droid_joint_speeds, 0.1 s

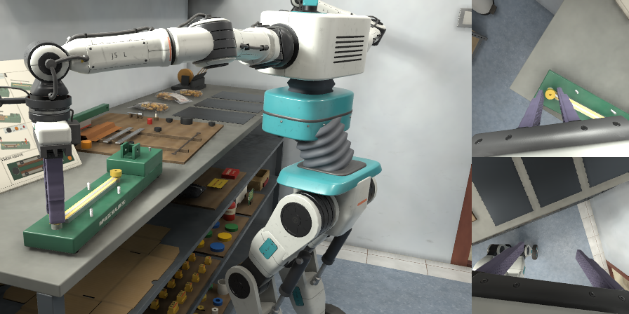R joints 109 80 -86 113 -78 109 -138, 360 -399 198, 0 0 -100, -13 -99 0, 128. L joints 75 112 -91 45 105 -83 -3, 48 821 68, 0 0 -100, 91 -42 0, 33. Torso joints 324. Base. Camera -666 1231 428, 59 -75 -30, -77 -63 5

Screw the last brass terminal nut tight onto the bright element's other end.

[0.00, 0.00, 0.00, 0.00, 0.00, 0.00, 0.00, 0.00, -0.07, -0.04, -0.01, -0.09, 0.10, 0.00, 1.94, 0.74, 0.000, 0.000, 0.000, 0.00]
